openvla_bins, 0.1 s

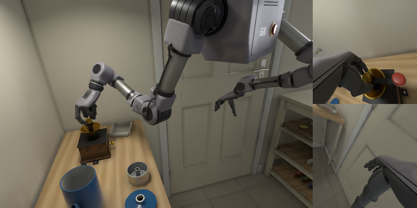R 412 45 1081, 7 91 41, -69 -25 68, 96, tips 15 -12 123, 26 105 124, 5 106 125, -16 106 122, -40 102 103. L -307 68 819, 7 91 40, 66 -34 66, 33, tips 15 -22 124, 23 -71 125, 5 -70 125, -12 -42 59, -27 -39 54. Base. Camera 1360, -7 -91 -41

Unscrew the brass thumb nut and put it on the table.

128 128 128 128 128 128 255 128 128 128 128 128 128 128 128 128 128 128 128 128 128 128 128 128 128 130 158 139 89 128 128 128 128 128 128 128 128 128 128 129 130 127 128 130 128 128 128
